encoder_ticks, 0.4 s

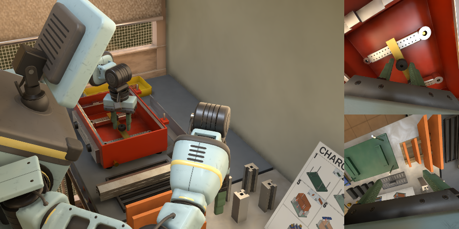R joints 129 56 -70 104 -78 115 -129, 477 -318 242, 0 0 -100, 0 100 0, 110. L joints 122 64 -89 124 91 -91 117, 427 284 78, 0 0 -100, -83 55 0, 40. Torso joints 346. Base. Camera 107 -1007 943, 32 79 -53, 93 -37 0
3519,2690,1253,3229,1155,3353,577,110,3433,2772,1037,3459,3085,1012,3378,40,346,0,0,2048

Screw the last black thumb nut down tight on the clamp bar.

3521,2690,1254,3229,1156,3355,577,110,3434,2773,1039,3461,3086,1011,3860,40,345,0,0,2048
